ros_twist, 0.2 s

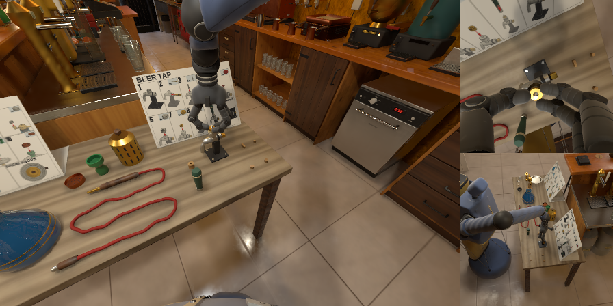R 662 88 138, 0 0 -100, 2 -100 0, 11, tips 0 -21 158, 15 15 160, -15 10 160. Head 2 45. Camera 136 1 540, 71 3 -71, 4 -100 0

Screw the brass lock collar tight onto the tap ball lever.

twist: {linear: {x: -0.002, y: 0.002, z: 0.000}, angular: {x: 0.01, y: 0.01, z: -1.91}}
gripper: {position: 0.000}
thumb: {thumb_x: 0.000, thumb_y: 0.000, thumb_z: 0.000}
index: {index_x: 0.000, index_y: 0.000, index_z: 0.000}
middle: {middle_x: 0.000, middle_y: 0.000, middle_z: 0.000}
head: {pan: 0.00, tilt: 0.00}
